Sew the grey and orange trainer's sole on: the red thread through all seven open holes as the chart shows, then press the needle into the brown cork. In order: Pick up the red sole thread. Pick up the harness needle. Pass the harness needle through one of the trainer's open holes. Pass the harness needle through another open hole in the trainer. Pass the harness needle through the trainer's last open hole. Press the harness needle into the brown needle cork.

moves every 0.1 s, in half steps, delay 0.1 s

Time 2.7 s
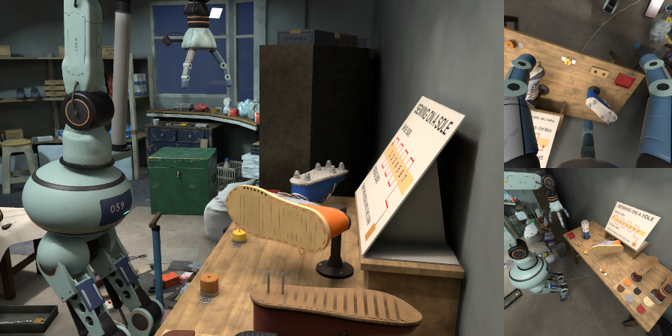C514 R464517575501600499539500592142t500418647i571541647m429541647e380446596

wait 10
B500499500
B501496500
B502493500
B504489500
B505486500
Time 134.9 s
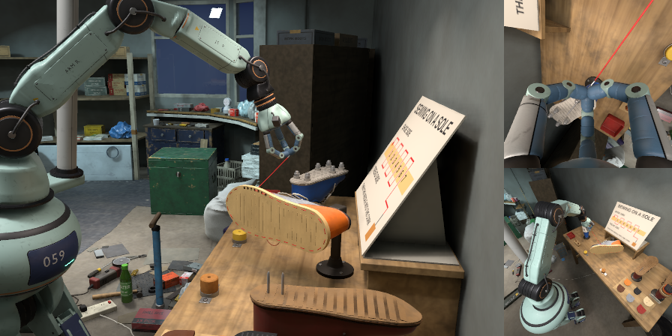C514 R528566559543590498419539544000t500492633i508503632m496502633e429474526

hold
hold
hold
hold
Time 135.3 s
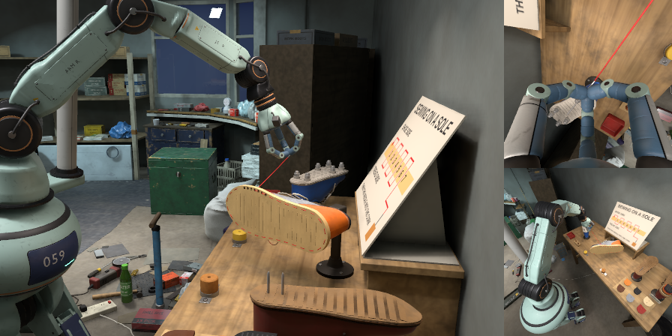C514 R528566559543590499419539544000t500492633i508503632m496502633e429474526

hold
hold
hold
R500496514499498497500
R499492529500496493500
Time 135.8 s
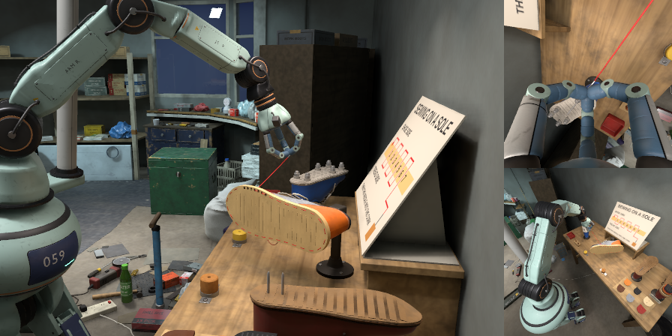C514 R528565559543590499419540544000t500492633i508503632m496502633e429474527

R499488536500494493500
R498488538500494493500
R498488538498494492500
R497488537498496492500
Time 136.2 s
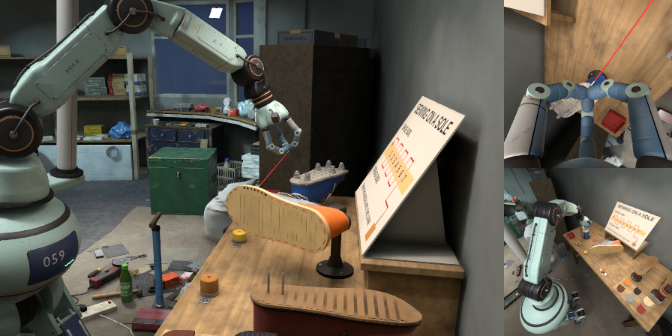C514 R528563567548587500420544540000t500492633i508503632m496502633e428474529

R497486537501496491500
R497486537501496491500
R494486537500494493500
R493486539500494493500
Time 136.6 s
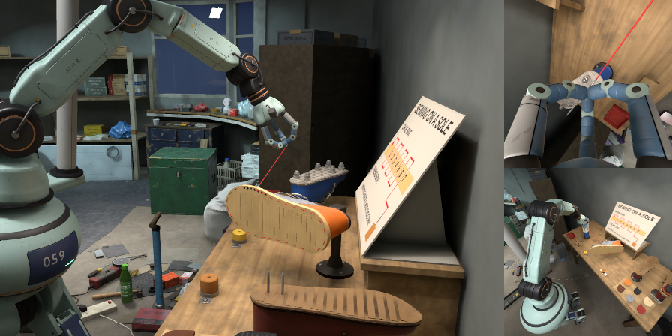C514 R527560574553585502421549538000t500492633i508503632m496502633e426473532

R494486537501496491500
R494486537501496491500
R496492524
hold
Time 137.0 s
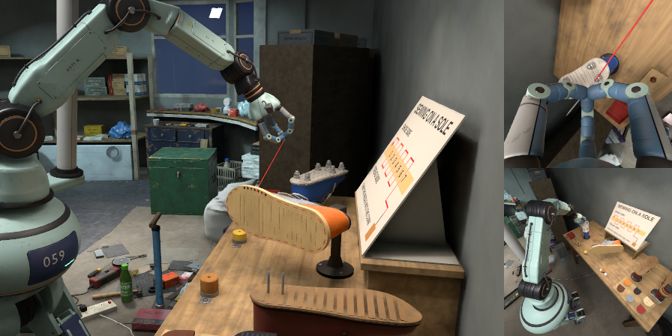C514 R526557583558581504423554535000t500492633i508503632m496502633e424473535

R502500501
hold
hold
hold
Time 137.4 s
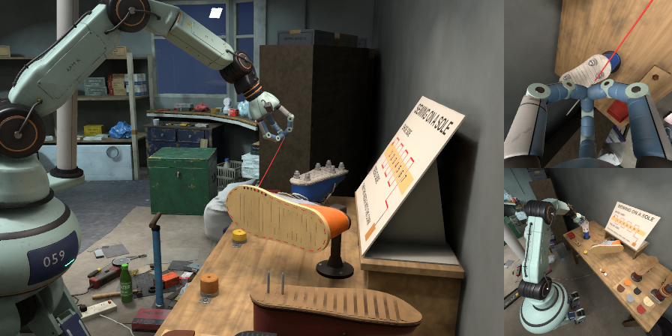C514 R526557583559581504423554535000t500492633i508503632m496502633e424473535

hold
hold
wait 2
R496492519499498494500
R490484539500496490500
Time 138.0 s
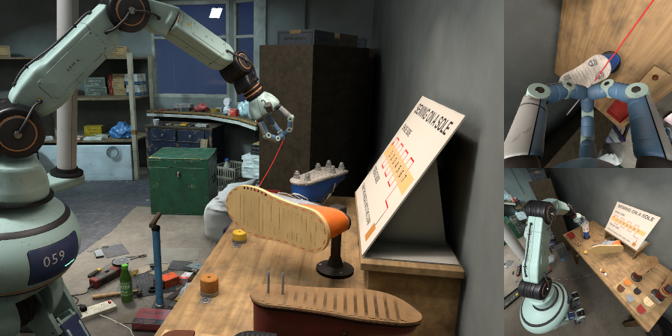C514 R526556585560580504424555535000t500492633i508503632m496502633e424473535

R485478553501494488500
R485476560501494488500
R483474566502494487500
R480472571500494486500
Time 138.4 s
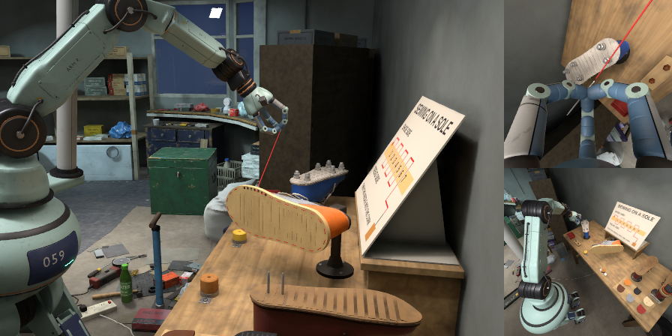C514 R522551597566574507428561532000t500492633i508503632m496502633e421472540

R478468575501492484500
R476466581503492482500
R472464586503494482500
R472466586501494484500
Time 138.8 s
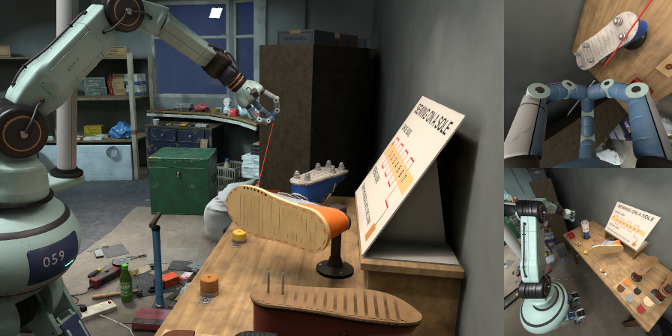C514 R517544612574566510434569529000t500492633i508503632m496502633e417472546

R470466589503494482500
R470466589503496482500
R472464586502496487500t500505497
R472464583502494490500
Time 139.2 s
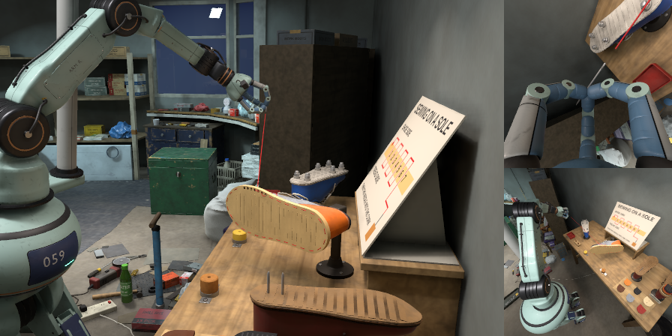C514 R512537629581557513441576528000t500492633i508503632m496502634e413475554

R472462586503494492500
R474464584502494497500
R475470578501492498500i494498497
R482478558
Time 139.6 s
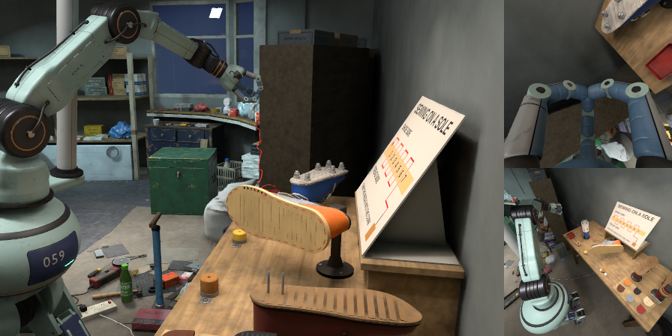C514 R506529646582555517443577527000t500493633i508503632m496502633e410480562

R492488529t500504497i493497496
Rt500505497m507496494
Rt500506496i492496495m508495493
Ri491496494m509494492
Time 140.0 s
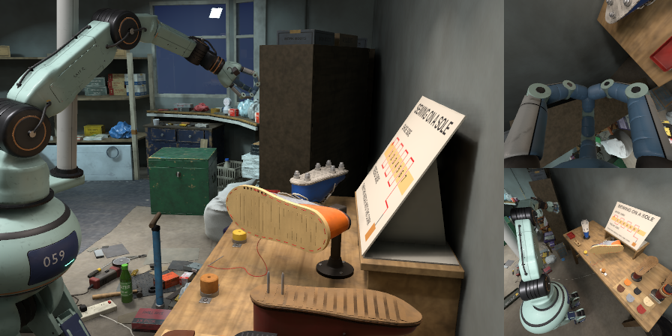C514 R505528649582555518443577526000t500493633i507503632m496503634e410482564

Rt500507495m510494492
Rt500503498i496498498m505497496
Rt500502498i497499498m504498497
Rt500501498m503498497
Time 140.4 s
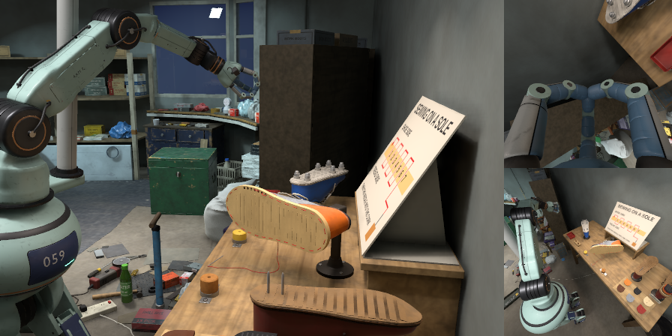C514 R505528649582555518443578527000t500492633i507504633m495503634e410482564

Ri497499498
hold
hold
hold
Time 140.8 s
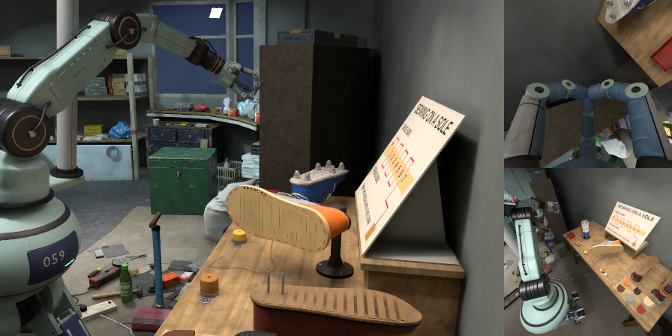C514 R505528649582555518443578526000t500491633i507504632m495503634e410482564

hold
Ri498499499
hold
hold
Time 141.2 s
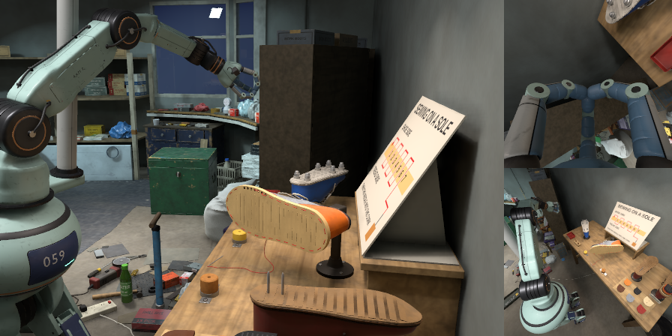C514 R505528649582555518443578526000t500491633i508503632m495503633e410482564

Ri498499498m503499497
hold
hold
Ri498499499
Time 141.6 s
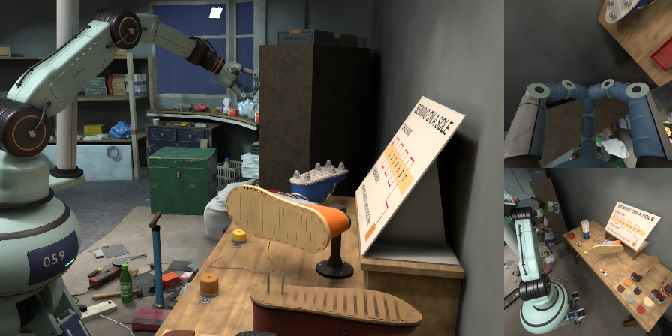C514 R505528649582555518443578526000t500492632i508503632m495504633e410482564

hold
hold
hold
hold
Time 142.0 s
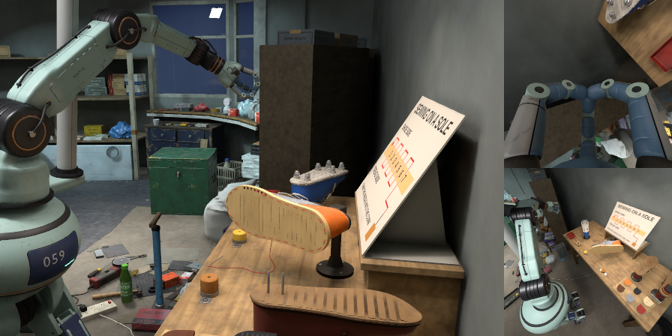C514 R505528649582555518443578526000t500492632i508503632m495504633e410482564

hold
hold
hold
hold
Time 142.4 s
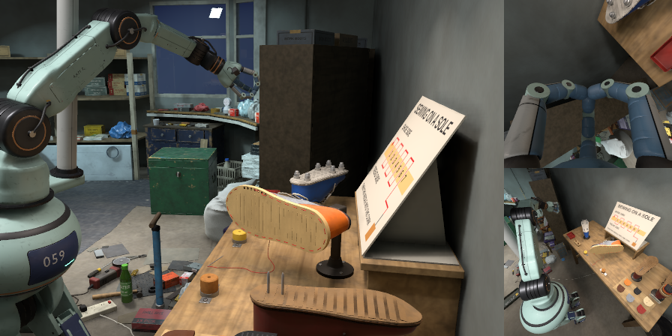C514 R505528649582555518443578526000t500492632i508503632m495504633e410482564

hold
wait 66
R498504479503506507500
R495508455507512515500t500499499i501501499m499500498
R491512428510520521500t500492500i506504500m492504499
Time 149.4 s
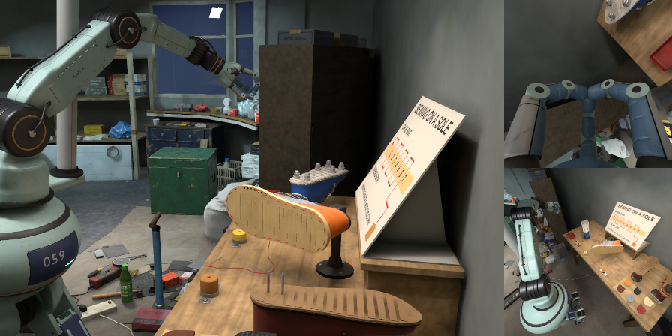C514 R505528646581557516441575529000t500492632i508503632m495504633e410479562

R490516408512528528500t500488501i510506501m487507500
R489522393514534532500t500489501i509506501
R489524386515538535500t500494500
R487524382515542535500
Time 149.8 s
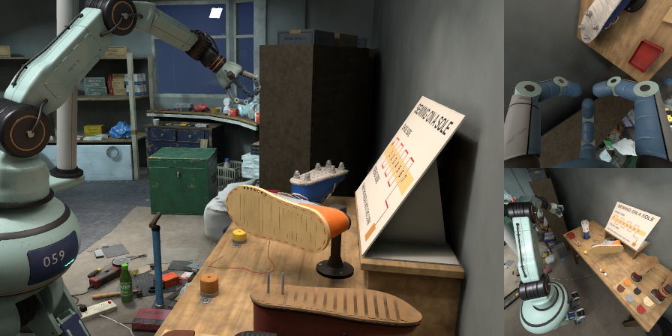C514 R502533625570571507436558550023t500480633i517509632m484510632e410470550

R487524379515544535500
R487524382516546533500t500501500
R488524380518550534500i499500500m501499500
R488524380518552534500
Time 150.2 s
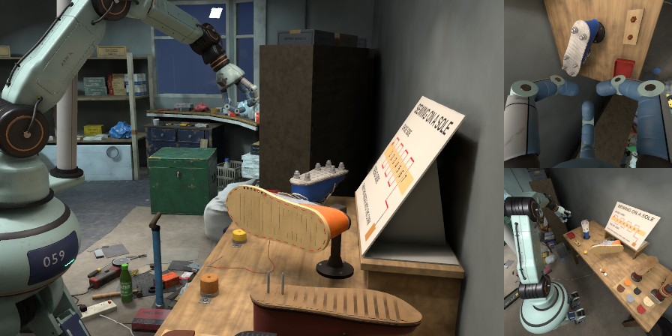C514 R499539599551586497446535576026t500479632i518510632m482511633e410464537

R489524383516552533500
R488526384516552530500
R488526384516554530500
R483526391516554530500
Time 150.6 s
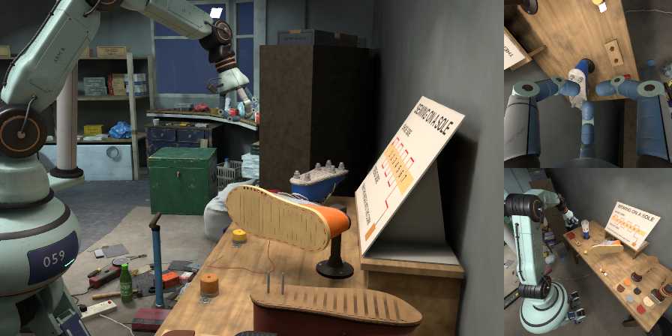C514 R495545573529596495474513596024t500480632i517510632m483510633e411460526

R480530396514554529500
R476532401512552528500
R473530409511548527500
R477526428506530519500
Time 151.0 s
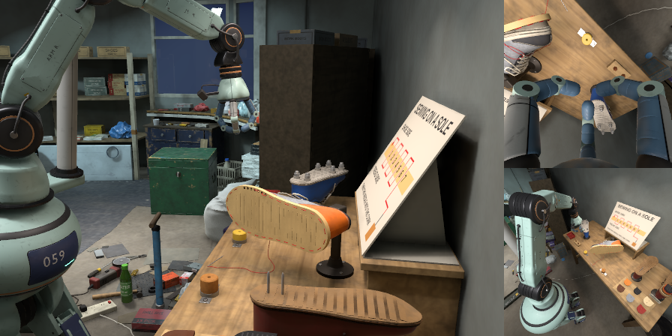C514 R489552551506600499512500599024t500480632i517510632m483510633e412459516

R481520450502512508500
R488510475
hold
R500500500499500502500
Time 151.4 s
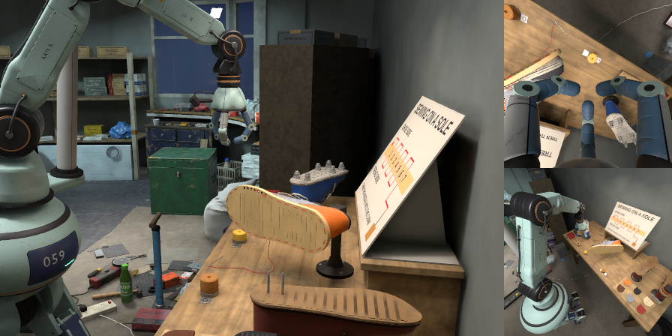C514 R486555542501600501522499598024t500480632i517510632m483510633e412458514

hold
hold
hold
hold
hold
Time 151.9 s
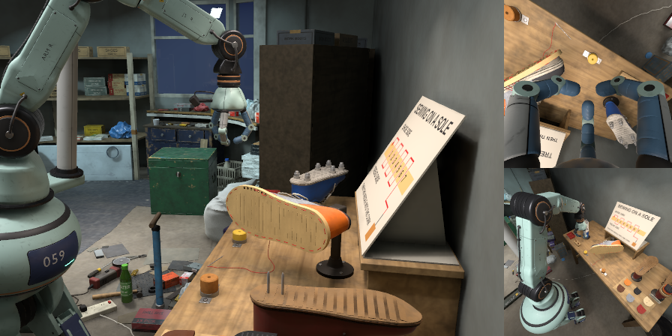C514 R486555542500600500522500598024t500480632i517510632m483510633e412459514

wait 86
R496502485501486498500t500499500i501500500m499501500
R490502469504472498500
R484500453504456498500
R479502439502442497500
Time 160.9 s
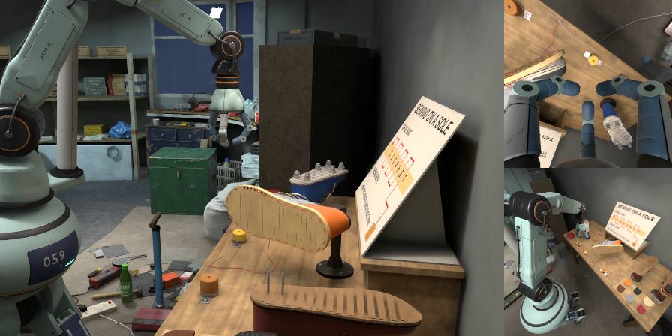C514 R484555538501600502507498600025t500479632i518510632m482511633e409457511

R476502432502434494500
R474502429503432492500
R474504426501430491500
R475508427500428490500
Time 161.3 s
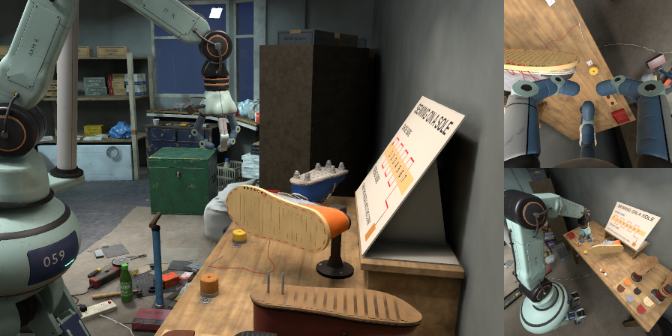C514 R479556523504600505458497591026t500479632i518510632m482511633e401453504

R478522434499428494500
R481540443497432498500
R486560464497446501500
R493572483499466502500
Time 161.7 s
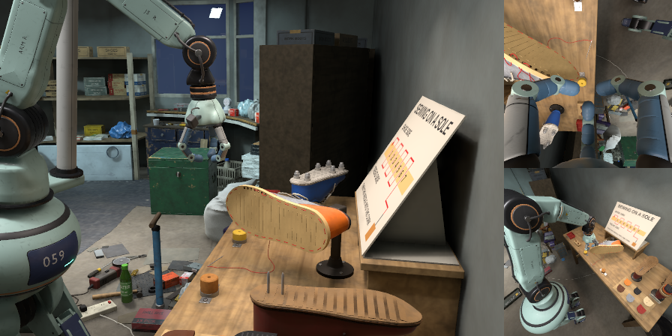C514 R474562509505600506419500559026t500479632i518510632m482511633e401453501

R498582496500482500500
R498586503
R499586504498500499500
R499586504
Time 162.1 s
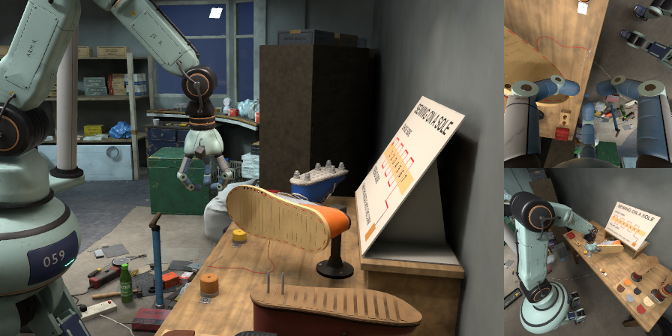C514 R474581509503600507413500549026t500479632i518510632m482511633e412458501

R501586506
R501586506
R503586507
R504582508
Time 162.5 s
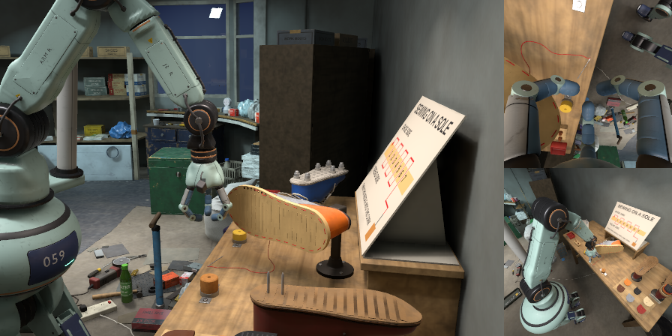C514 R474600510503600506413500549026t500479632i518510632m482511633e425468502

R504568505
R502554504
R502530501
R502508501
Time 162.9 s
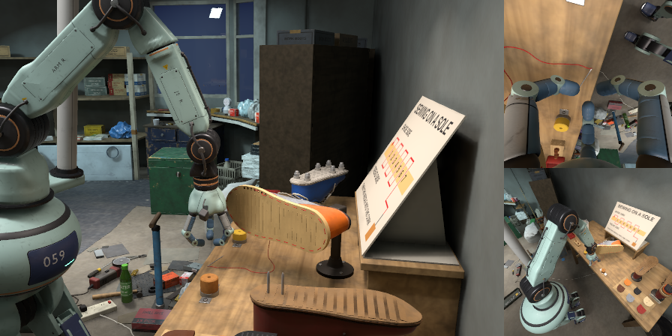C514 R475613511503600506413500549026t500479632i518510632m482511633e433475502

hold
hold
hold
hold
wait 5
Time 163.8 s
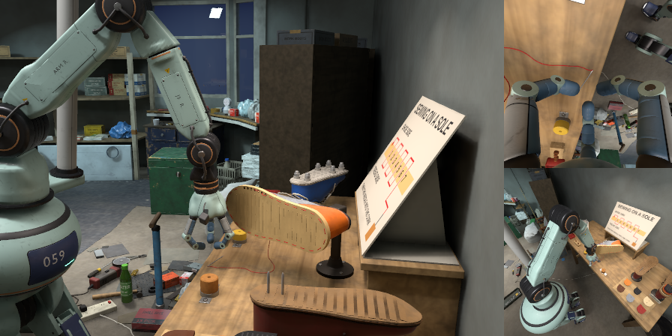C514 R475614511504600506413500549026t500479632i518510632m482511633e433475503

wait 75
R501518503499500502500
R498534506496500502500
R497542508495500504500
R498540506495500504500
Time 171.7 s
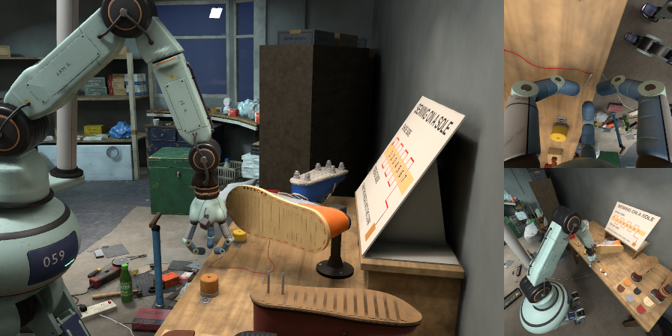C514 R475620512502600504413500549026t500479632i518510632m482511633e437480504

R499534504
R501526503
R499520502
R497518501
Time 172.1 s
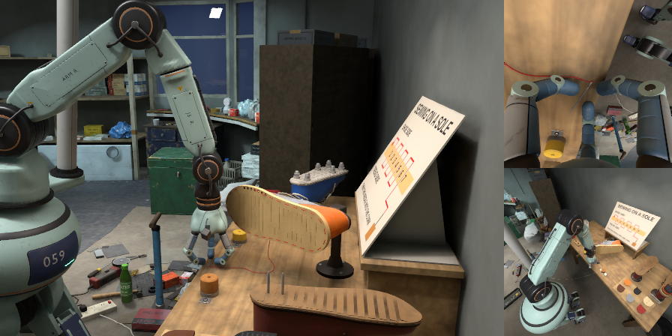C514 R475626513501600503413500549026t500479632i518510632m482511633e441485505

R500510500
R500504500
Ri500500501
hold
Rt500500501
Rt500504501i497498501m504497500
hold
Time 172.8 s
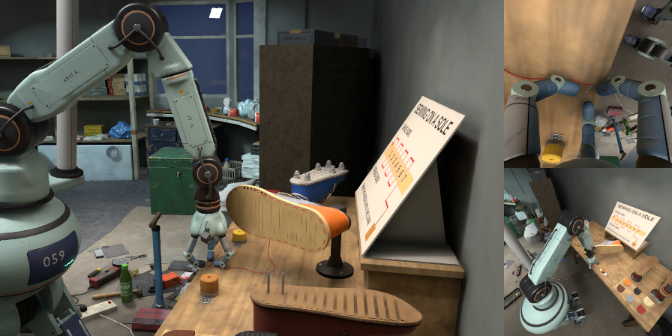C514 R475627513501600503413500549025t500479632i518510632m482511632e442485505

Rt500504501i496498501m504497500
Rt500503501i496498501m504498500
Rt500503500m504498500
Rt500503500i496498500m504498500
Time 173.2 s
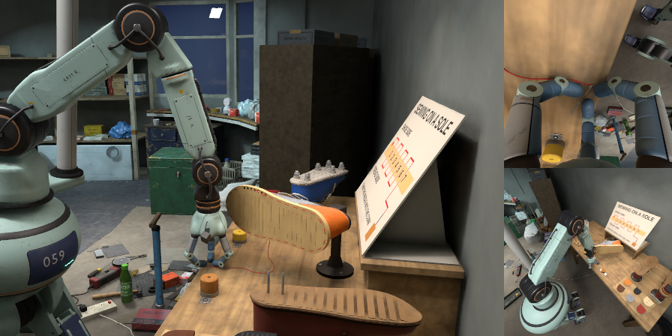C514 R475627513501600503413500549014t500485632i513508632m487507633e442485505

Rt500504500i496498500m504497500
Rm504498500
Rt500503501i497498501m504498500
Rt500504501i497498501m504498501
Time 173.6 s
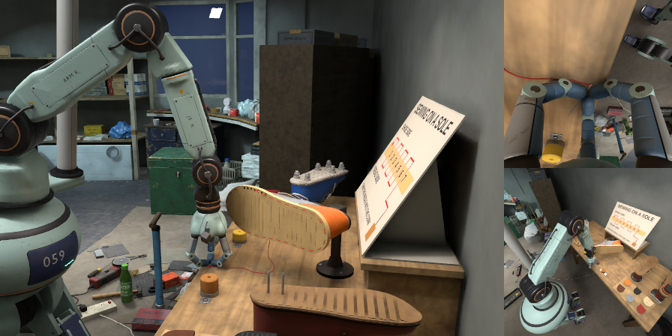C514 R475627513501600503413500549005t500489632i510506632m491505632e442485505

Rt500504501i497498501m504498501
Rt500504500i496498500m503498500
Rt500502500i498499500m501499500
Rt500503498i497498497m504498497
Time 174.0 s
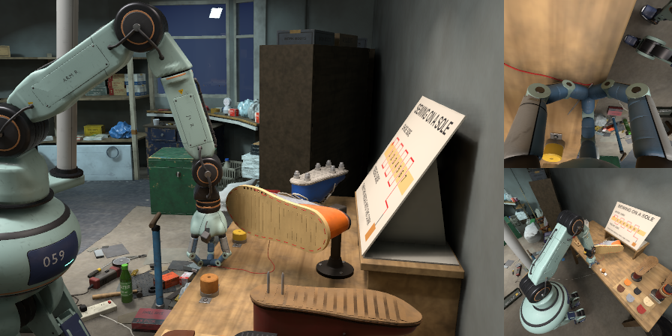C514 R475627513501600503413500549000t500492633i507504633m494504633e441485505

Rt500504497i495497496m506496496
hold
hold
Rm505497497
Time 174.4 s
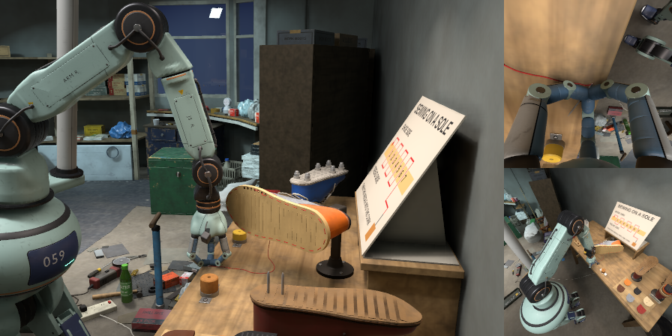C514 R475627513501600503413500549000t500493632i507503632m495503632e442485505

hold
hold
R498498499
R497490498
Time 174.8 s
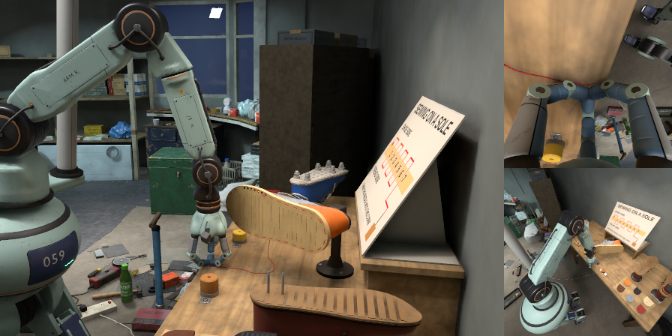C514 R475627513501600503413500549000t500493632i507504632m495503632e441485505

R498484496
R499480497
R498474499
R498472499
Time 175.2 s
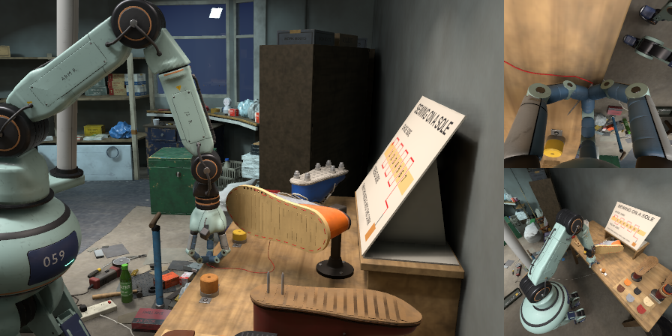C514 R475624512501600503413500549000t500493632i507504632m495503633e439482505

R498480499
R498494499499500502500
hold
hold
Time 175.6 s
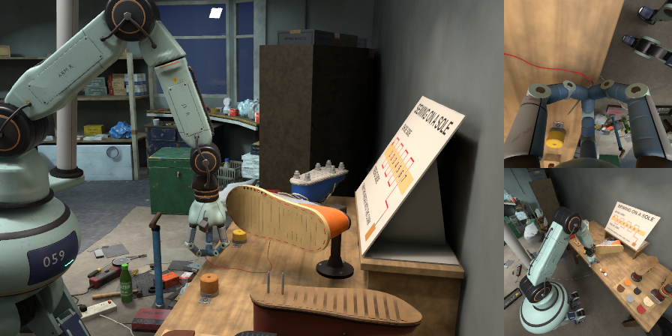C514 R474620512501600502413500549000t500493632i507504632m495503633e437480505

R486488513
R472474527
R464460541
R462452551
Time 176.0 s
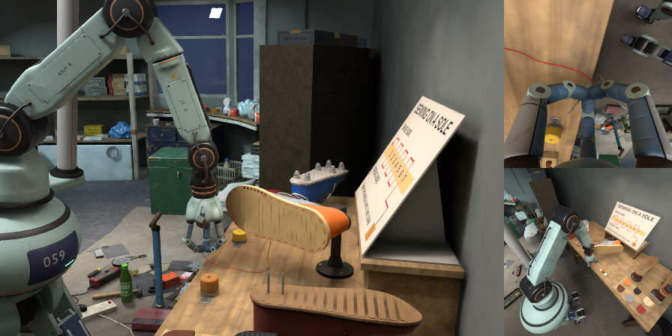C514 R470617516501600502413500549000t500493632i507504632m495503633e433475507

R467448558
R475446561500498500500
R487444564498494496500
R498446567496488492500
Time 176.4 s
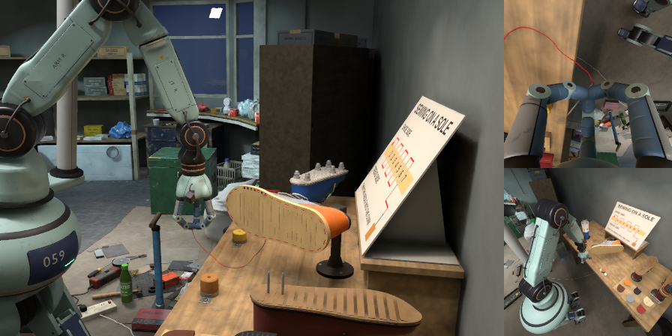C514 R464605529502600502412501548000t500493632i507504632m495503633e422466514

R508446569493482485500
R515448566492480480500
R522448564493480478500
R527448563494482477500
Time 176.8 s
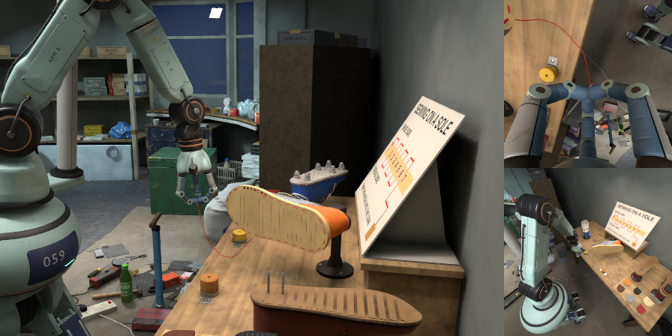C514 R467593544515599497408515535000t500493632i507504632m495503633e413460519

R534450560495486475500
R541454557497488473500
R545454555498490472500
R547454555501492471500
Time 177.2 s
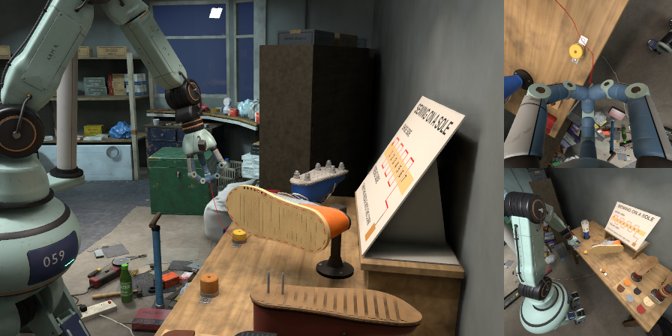C514 R475581557534594496409534525000t500493632i507504632m495503633e409458523

R546456553503492471500
R547454555503494471500
R547454555503494471500
R546452556506494470500
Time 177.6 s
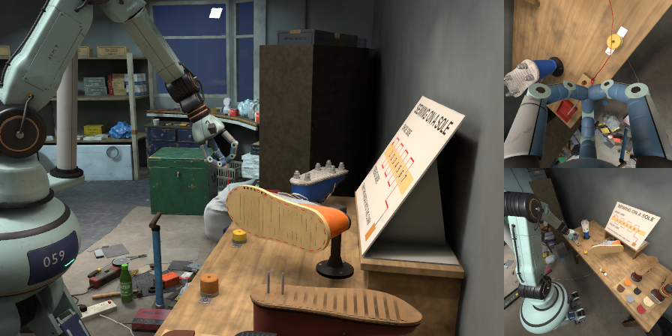C514 R486571569554584499418553521000t500493632i507504632m495503633e407458526

R539452556510494471500
R536450557510494471500
R533450557512492472500
R531450560514492473500
